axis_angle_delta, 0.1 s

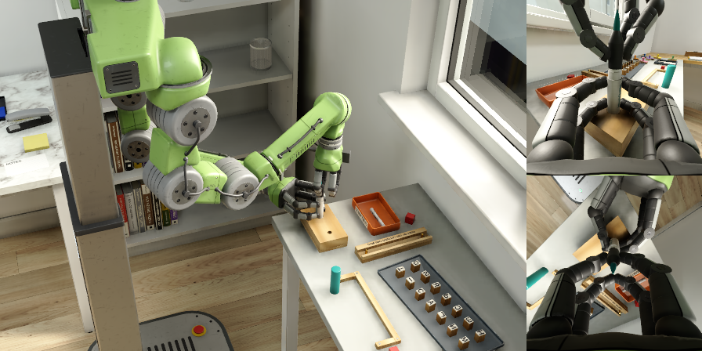R 473 -82 129, 0 0 -100, 58 81 0, 11, tips 18 -14 146, 18 13 146, -18 5 145, -18 -5 145. L 456 -68 67, 57 -82 0, -82 -57 0, 13, tips 18 14 145, 18 -14 145, -18 -14 146, -18 14 145. Base. Camera -183 -1490 1382, 25 75 -61, 95 -33 -1

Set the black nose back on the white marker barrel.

right position: -0.8 -0.6 -0.1; rotation: 0.00 0.00 -1.00 30.0; gripper: 0.0; thumb: 0.0 2.2 -1.1; index: 0.0 -3.4 -2.0; middle: 0.0 -3.1 -2.1; ring: 0.0 3.1 -2.1
left position: 0.1 0.0 0.0; rotation: 0.51 0.82 0.26 0.2; gripper: 0.0; thumb: 0.0 -2.9 -1.6; index: 0.1 4.2 -2.8; middle: 0.1 4.2 -2.8; ring: 0.1 -4.2 -2.9
base: 0.0 0.0 0.0
